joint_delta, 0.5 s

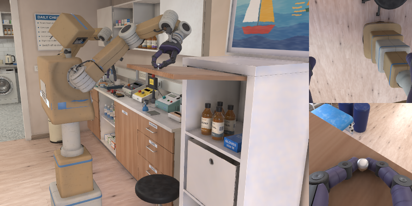R joints 131 -1 98 63 64 97 47, 239 -586 1467, -71 -44 -55, -56 83 6, 3, tips 0 -8 146, 0 11 147. L joints 143 34 -118 106 -84 41 -116, 351 278 1297, 0 0 -100, 0 -100 0, 126, tips 0 75 146, 0 -74 147. Torso joints 675. Camera -287 -1518 1578, 46 85 -24, 88 -48 0

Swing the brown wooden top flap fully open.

R497495490511508479505511t500492500i500508499 L499498502501501500503500
